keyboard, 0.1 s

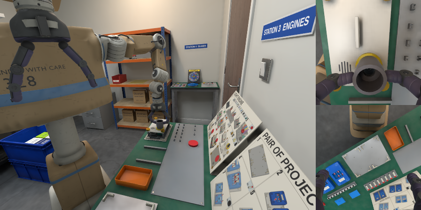R -227 59 319, 0 100 0, 75 0 66, 126, tips 0 -74 146, 0 74 147. L -17 420 803, 1 100 2, 97 -1 -24, 41, tips 0 31 130, 0 -27 130. Base. Camera 1287, -2 34 94, 100 7 0

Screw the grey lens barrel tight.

L> x14 thumb 0 5 2 index 0 -8 3
